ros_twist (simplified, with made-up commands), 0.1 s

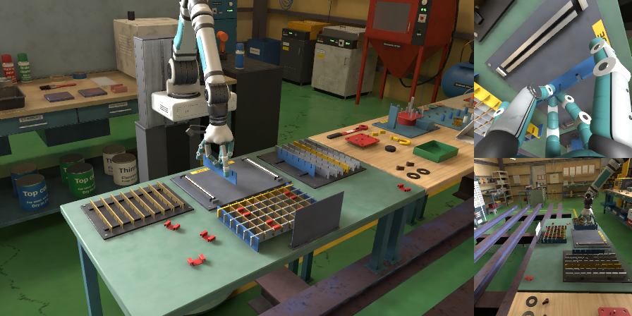R 503 -111 87, 4 2 -100, 0 100 2, 2, tips 0 -8 147, 89 -29 145, 6 7 148, -6 7 148, -89 -29 145. Base. Camera 1586 -851 703, -73 55 -41, 59 81 3

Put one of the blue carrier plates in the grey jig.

twist: {linear: {x: -0.031, y: -0.221, z: -0.026}, angular: {x: 0.02, y: -0.05, z: 0.03}}
gripper: {position: 0.000}
thumb: {thumb_x: 0.000, thumb_y: 0.000, thumb_z: 0.000}
index: {index_x: 0.000, index_y: 0.000, index_z: 0.000}
middle: {middle_x: 0.000, middle_y: 0.000, middle_z: 0.000}
ring: {ring_x: 0.000, ring_y: 0.000, ring_z: 0.000}
little: {little_x: 0.000, little_y: 0.000, little_z: 0.000}
cmd_vel: {linear: {x: 0.000, y: 0.000}, angular: {z: 0.00}}
